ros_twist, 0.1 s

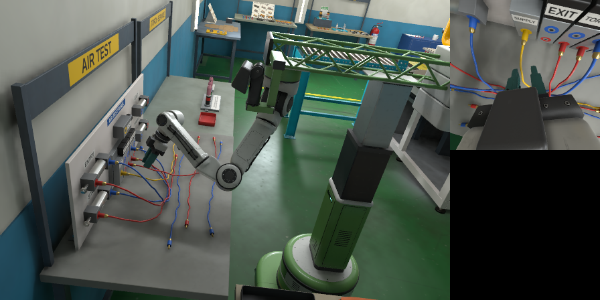R 835 86 152, 43 18 -89, 41 -91 1, 26. Base. Camera 546 1331 953, -2 -87 -49, -99 -4 12

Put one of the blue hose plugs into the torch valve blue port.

twist: {linear: {x: -0.134, y: 0.200, z: 0.052}, angular: {x: 0.06, y: -0.03, z: 0.71}}
gripper: {position: 0.026}
cmd_vel: {linear: {x: 0.000, y: 0.000}, angular: {z: 0.00}}
